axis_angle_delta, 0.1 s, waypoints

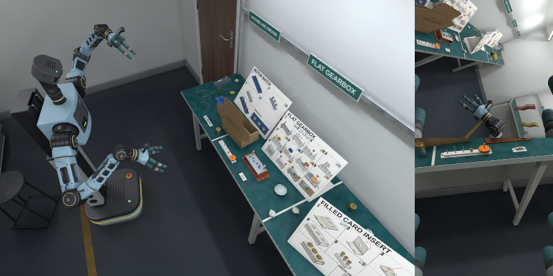R 508 -330 186, 80 5 -60, 7 -100 1, 112, tips 19 -66 131, 19 66 131, -19 66 131, -19 -66 131. L 434 243 527, 59 -77 -22, -20 -40 89, 112, tips 19 66 131, 19 -66 131, -19 -66 131, -19 66 131. Base. Camera 630 -1144 1259, 11 64 -76, 97 -22 -4

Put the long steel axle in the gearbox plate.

right position: 0.0 0.0 -0.1; rotation: -0.27 -0.91 0.30 0.9; thumb: 0.0 0.0 0.0; index: 0.0 0.0 0.0; middle: 0.0 0.0 0.0; ring: 0.0 0.0 0.0
left position: 1.7 -1.4 5.0; rotation: -0.87 0.49 -0.07 58.1; thumb: 0.0 0.0 0.0; index: 0.0 0.0 0.0; ring: 0.0 0.0 0.0
